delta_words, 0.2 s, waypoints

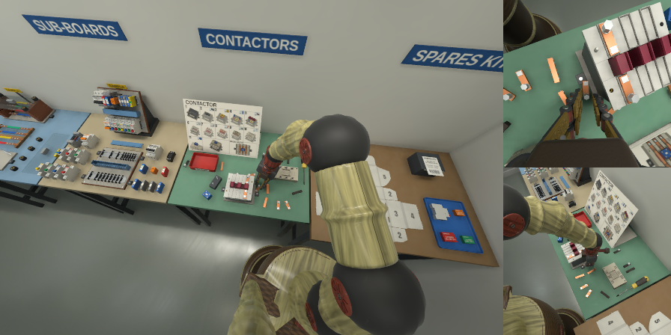R 46 887 380, -20 98 -7, -87 -14 47, 21. Camera 933, 0 88 47, 100 0 0

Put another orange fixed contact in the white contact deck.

R left 2 down 12 away 1 tipnear 1 tipright 1
